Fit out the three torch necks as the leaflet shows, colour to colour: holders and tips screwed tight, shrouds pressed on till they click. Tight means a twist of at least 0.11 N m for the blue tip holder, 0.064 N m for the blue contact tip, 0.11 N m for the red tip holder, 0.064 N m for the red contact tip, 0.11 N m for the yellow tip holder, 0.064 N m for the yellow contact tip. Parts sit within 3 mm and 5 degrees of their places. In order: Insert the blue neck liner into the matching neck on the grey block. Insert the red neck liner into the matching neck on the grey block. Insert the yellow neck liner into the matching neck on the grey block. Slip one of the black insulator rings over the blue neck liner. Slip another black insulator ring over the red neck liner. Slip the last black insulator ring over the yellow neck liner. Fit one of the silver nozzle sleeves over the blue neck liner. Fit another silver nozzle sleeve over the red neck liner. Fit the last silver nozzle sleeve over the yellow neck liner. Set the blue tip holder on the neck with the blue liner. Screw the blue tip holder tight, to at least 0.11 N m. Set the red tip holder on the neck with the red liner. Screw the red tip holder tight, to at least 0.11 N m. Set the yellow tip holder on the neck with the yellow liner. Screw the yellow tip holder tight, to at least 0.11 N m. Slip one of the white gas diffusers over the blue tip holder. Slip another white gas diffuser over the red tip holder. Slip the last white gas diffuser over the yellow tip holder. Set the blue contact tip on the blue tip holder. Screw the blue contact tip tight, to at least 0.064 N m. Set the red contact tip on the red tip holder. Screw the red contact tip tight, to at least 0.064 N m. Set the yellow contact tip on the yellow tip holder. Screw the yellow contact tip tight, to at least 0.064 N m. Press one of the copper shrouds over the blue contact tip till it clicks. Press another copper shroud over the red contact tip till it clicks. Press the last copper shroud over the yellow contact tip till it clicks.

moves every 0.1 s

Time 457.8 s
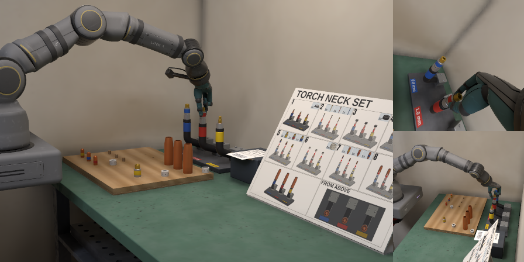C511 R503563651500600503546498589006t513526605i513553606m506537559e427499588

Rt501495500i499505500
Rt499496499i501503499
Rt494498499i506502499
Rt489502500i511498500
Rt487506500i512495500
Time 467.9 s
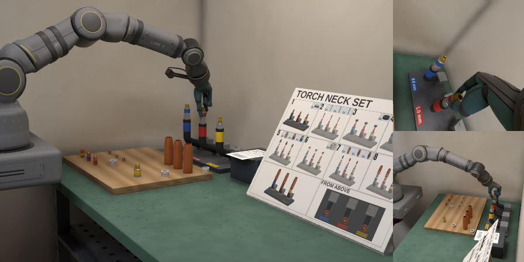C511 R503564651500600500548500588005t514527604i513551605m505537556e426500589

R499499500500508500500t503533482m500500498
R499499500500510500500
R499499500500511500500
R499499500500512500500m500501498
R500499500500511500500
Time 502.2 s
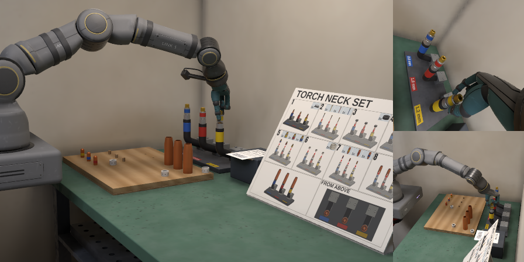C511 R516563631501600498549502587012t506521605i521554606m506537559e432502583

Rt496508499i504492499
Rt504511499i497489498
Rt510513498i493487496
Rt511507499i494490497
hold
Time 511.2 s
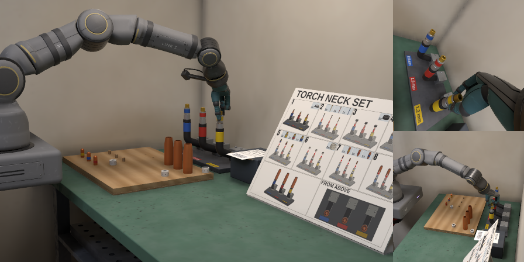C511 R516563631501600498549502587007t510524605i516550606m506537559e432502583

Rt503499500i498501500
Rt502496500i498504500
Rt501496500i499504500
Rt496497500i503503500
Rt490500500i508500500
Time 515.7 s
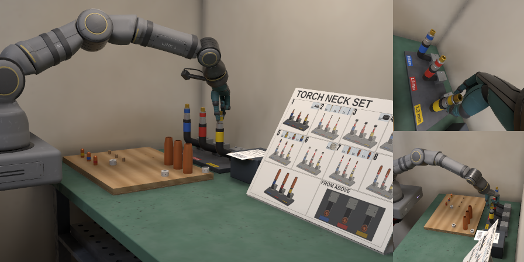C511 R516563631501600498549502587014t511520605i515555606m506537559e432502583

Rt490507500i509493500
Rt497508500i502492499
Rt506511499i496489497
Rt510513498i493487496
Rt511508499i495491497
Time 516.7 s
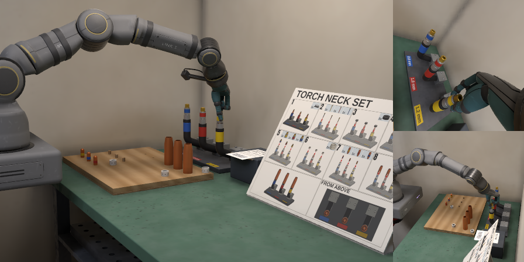C511 R516563631501600498548502587004t506526605i519549606m506537559e432502583

Ri496489495
Rt509512496
R500499499i499488496
Rt503500500i499501500
Rt502497500i499504500
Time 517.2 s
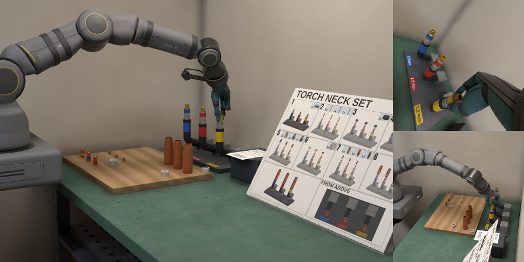C511 R516564631501600498549502587008t513524605i513551606m506537559e432502583

Rt501496500i499505500
Rt497497500i502503500
Rt492500500i508500500
Rt487504500i512496500
Rt488506500i512494500
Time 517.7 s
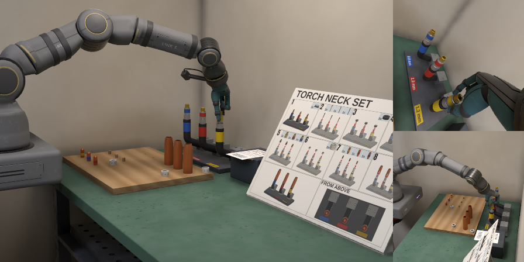C511 R516563631501600498549502587012t507521605i520554606m506537559e432502583

Rt494508499i505493499
Rt503510499i498491498
Rt509512498i493488496
Rt511508500
hold
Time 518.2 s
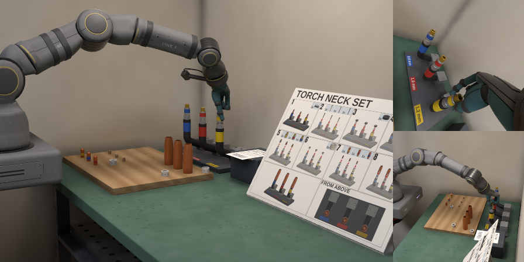C511 R516563631501600498549502587000t503529605i523547605m506537559e432502583

Rt510506499i495491497
Rt510508498i495491496
Rt510508497i494490496
Rt510509497
Rt510511496i495489495
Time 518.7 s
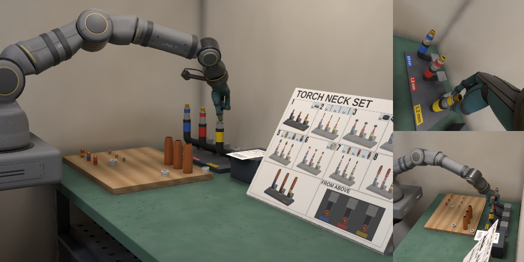C511 R516563631501600498549502587005t507525605i519549606m506537559e432502583

hold
Rt508513496
Rt503500500i498500500
Rt502498500i499503500
Rt502496500i499505500
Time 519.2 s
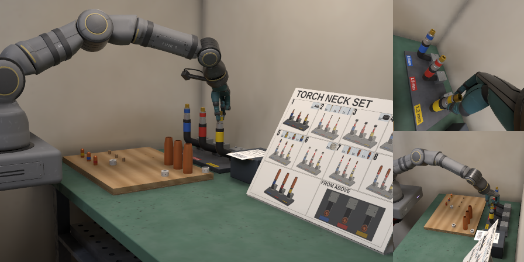C511 R516563631501600498549502587008t512523605i513551606m506537559e432502583

Rt500497499i501504499
Rt494498500i505502500
Rt488502500i510498500
Rt487505500i512494500
Rt491507500i508493500
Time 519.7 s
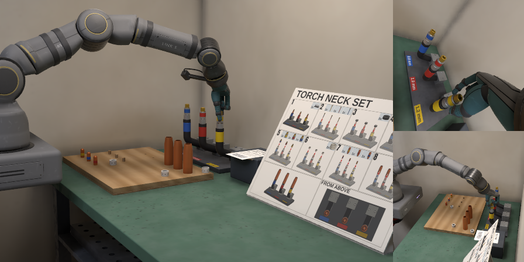C511 R516563631501600498549502587011t504522605i522553606m506537559e432502583

Rt499509500i501491499
Rt507512499i495489497
Rt510513498i493487496
Rt511507499i495491497
Ri495491497
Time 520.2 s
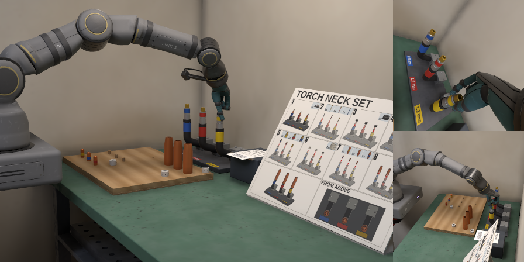C511 R516563631501600498549502587000t503530605i523547606m506537559e432502583

Rt510506499i494491496
Rt510507498
Rt511509497i495490495
Ri496489495
Rt510511496i496489495
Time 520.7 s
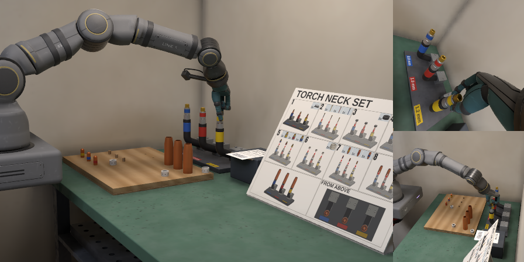C511 R516563631501600498549502587005t507526605i518549606m506537559e432502583

Rt510512496
hold
Rt504498500i498501500
Rt503495500i499504500
Rt502495500i499504500
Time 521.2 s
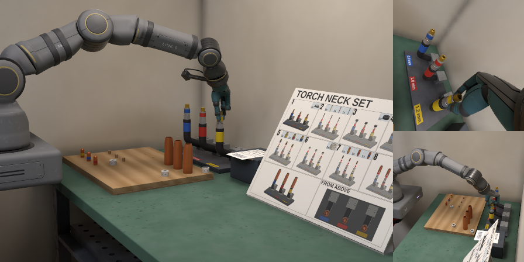C511 R516564631501600498549502587008t512524605i513551606m506537559e432502583

Rt497497500i503503500
Rt491501500i509500500
Rt487505500i512496500
Rt489506500i511494500
Rt496508500i504492499
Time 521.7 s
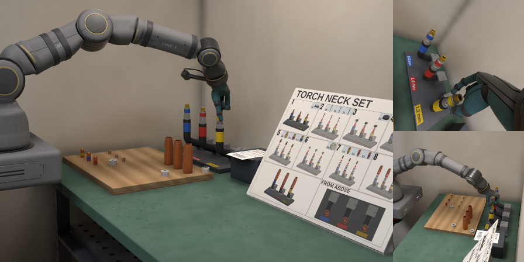C511 R516563631501600498549502587009t502523605i524552606m506537559e432502583

Rt504510499i497490497
Rt510513498i493487496
Rt511508499i494490497
Ri495491497
Rt510507499i495491496
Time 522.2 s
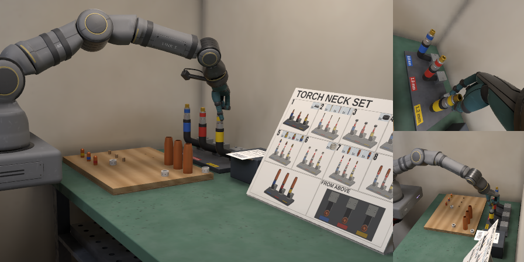C511 R516563631501600498549502587001t504528605i523547606m506537559e432502583

Rt510508498i495491496
Ri494491495
R500500499t510510497
Rt511511497i495490496
Rt510512496
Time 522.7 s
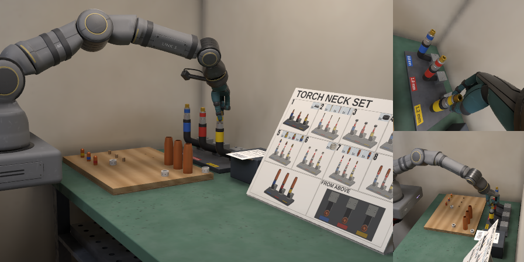C511 R516563631501600498548502587006t508525605i517550605m506537559e432502583

Ri498488496
Rt504499500i497500500
Rt503496500i498503500
Rt502495500i499504500
Rt499497499i502503499
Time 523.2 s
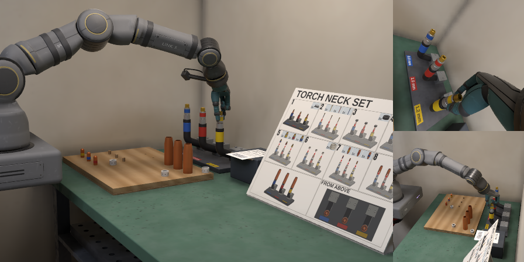C511 R516564631501600498549502587011t514521605i513553606m506537559e432502583

Rt493499499i507501499
Rt488503500i511497500
Rt487506500i511495500
Rt493507500i507493500
Rt501510500i500491499
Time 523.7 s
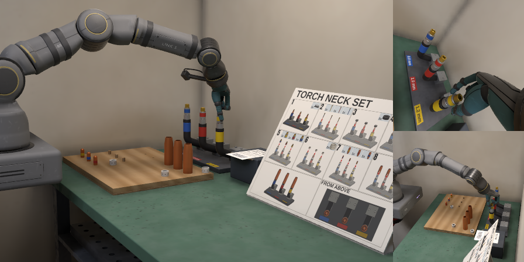C511 R516564631501600498549502587007t501524605i525550606m506537559e432502583

Rt508512499i494488497
Rt510512499i493488496
Rt510507499i494491496
hold
Rt510507498i495491496
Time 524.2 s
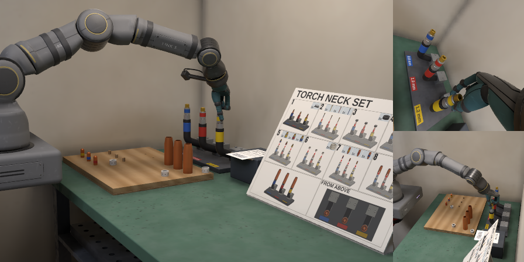C511 R516563631501600498549502587001t504528605i523547606m506537559e432502583

Rt510508498i495491496
Rt510509497i495490496
Rt510510496i495490495
Rt510511496i496489495
hold
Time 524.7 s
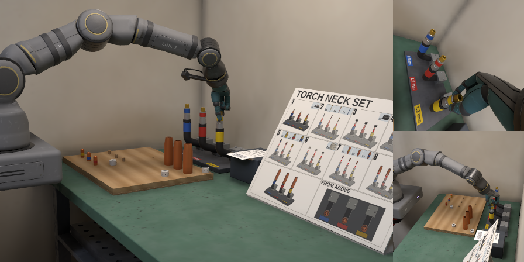C511 R516564631501600498549502587007t510524605i516550606m506537559e432502583

Rt507513496i499488496
Rt502499500i498502500
Rt501496500i499505500
Rt499496500
Rt495497500i505502500
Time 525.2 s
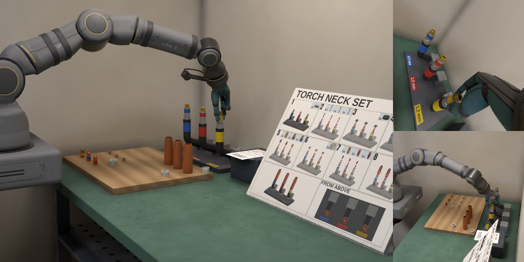C511 R516564631501600498549502587011t513522605i513553606m506537559e432502583

Rt490501500i510499500
Rt487505500i512495500
Rt490507500i509493500
Rt497509500i502492499
Rt506511499i496489497
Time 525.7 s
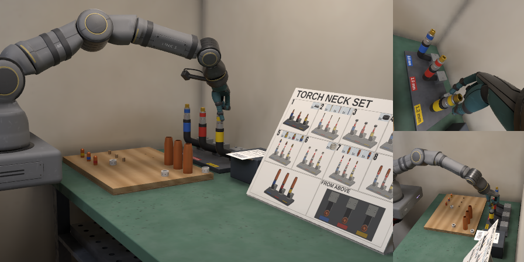C511 R516563631501600498549502587005t500526605i526549606m506537559e432502583

Rt510513498i493487496
Rt511507499i494491497
hold
Rt510506499i495491496
Rt510508498i495491496
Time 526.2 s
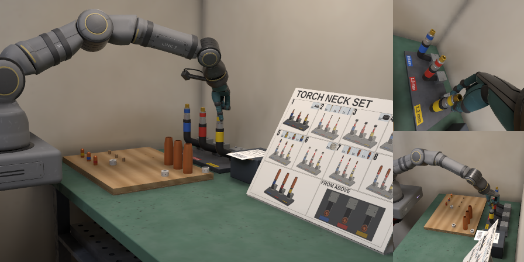C511 R516563631501600498549502587002t505527605i522548606m506537559e432502583

Rt510509497i495490495
Ri495490495
R500500499t510511496
Ri498488496
Rt508513496i499488496
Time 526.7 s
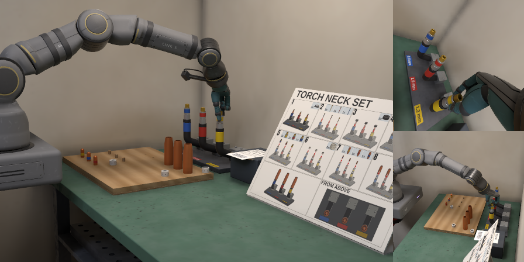C511 R516564631501600498549502587007t510524605i516550606m506537559e432502583

Rt503499500i497501500
Rt502496500i498504500
Rt501495500i499504500
Rt498497500i503503500
Rt492500500i508500500
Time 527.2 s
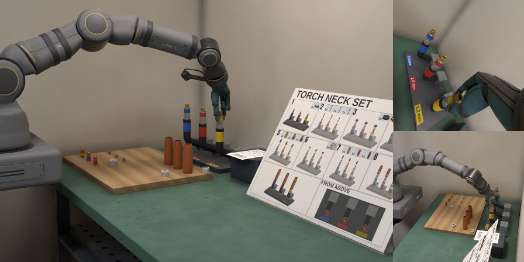C511 R516564631501600498549502587013t513520605i513554606m506537559e432502583

Rt488504500i512497500
Rt488506500i511494500
Rt494508500i505493499
Rt502510499i498490498
Rt509513498i494488496
